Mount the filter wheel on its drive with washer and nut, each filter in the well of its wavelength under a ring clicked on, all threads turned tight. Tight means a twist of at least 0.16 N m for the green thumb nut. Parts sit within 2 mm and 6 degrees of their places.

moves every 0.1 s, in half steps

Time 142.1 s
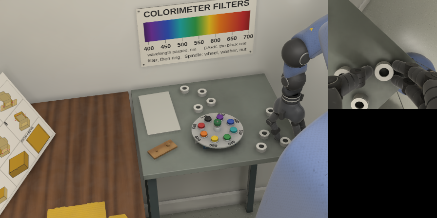C540 R589803563500600500571500429035t500471677i515528678m485528678e678668598

hold
Rt500505500i500495500m500495500
hold
Rt500505500
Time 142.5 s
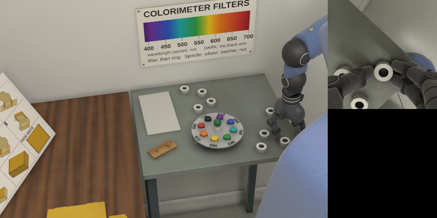C540 R589803563500600500571500429030t500473677i515525678m485525678e678668598

Rt500501500i500499500m500500501
Rt500504498i500498499m500498499
Rt500508497i500495498m500495498
Rt500511497i500493498m500493498
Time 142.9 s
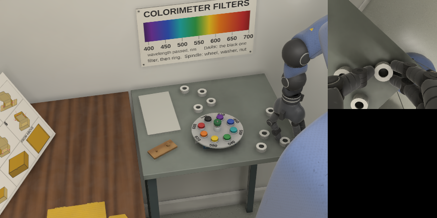C540 R589803563500600500571500429027t500474676i515524678m485524678e678668598

Rm500493498
R500490497t500509497
R500478497i500493498m500492498
R486468500
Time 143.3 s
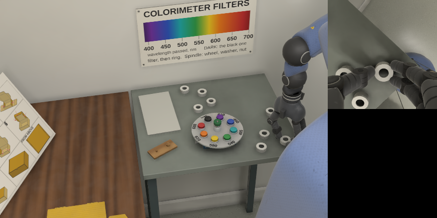C540 R589800563500600500571500429027t500475676i515524678m485524678e679667598

R463468502e472474499
R435466506e439466505
R409460511501502499500
R391456515
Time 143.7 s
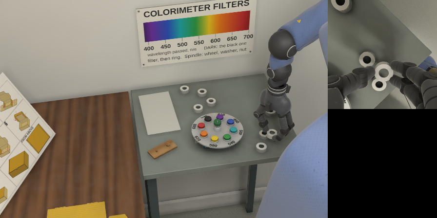C540 R574793565500600501570500429027t500475676i515524678m485524678e667660599

R383460516500502500500
R385466515499502501500e408478504
R391470515e409480500
R408482513501502501500
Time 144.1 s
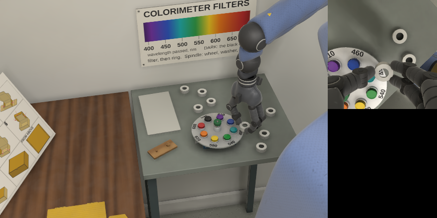C540 R551787568501600500569499428027t500475676i515524678m485524678e645654599

R435498506
R463506502501502501500
R486502500
hold
